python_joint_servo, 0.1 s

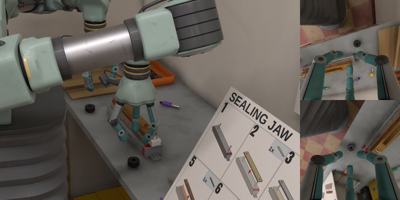R joints 106 8 -112 114 -105 78 -114, 376 19 96, 0 0 -100, 97 24 0, 41, tips 0 -29 146, 25 14 146, -25 14 147. L joints 62 66 -58 139 -139 128 139, 327 296 106, 0 0 -100, -43 90 0, 40, tips 0 28 147, 24 -14 147, -24 -14 147. Torso joints 380. Base. Camera 132 -972 688, 24 86 -44, 97 -25 4
right.servo_j([1.846, 0.139, -1.950, 1.994, -1.832, 1.362, -1.995])
right.gripper.move(0.041)
right.move_thumb(0.000, -0.029, 0.146)
right.move_index(0.025, 0.014, 0.146)
right.move_middle(-0.025, 0.014, 0.147)
left.servo_j([1.081, 1.149, -1.012, 2.430, -2.421, 2.232, 2.434])
left.gripper.move(0.040)
left.move_thumb(0.000, 0.028, 0.147)
left.move_index(0.024, -0.014, 0.147)
left.move_middle(-0.024, -0.014, 0.147)
torso.move(0.380)
base.move(0.000, 0.000, 0.000)

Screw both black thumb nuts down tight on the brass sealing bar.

right.servo_j([1.801, 0.118, -1.979, 1.978, -1.878, 1.333, -1.963])
right.move_middle(-0.025, 0.014, 0.146)
left.servo_j([0.943, 1.223, -0.951, 2.436, -2.439, 2.152, 2.628])
left.gripper.move(0.042)
left.move_thumb(0.000, 0.029, 0.147)
left.move_index(0.025, -0.014, 0.147)
left.move_middle(-0.025, -0.015, 0.147)
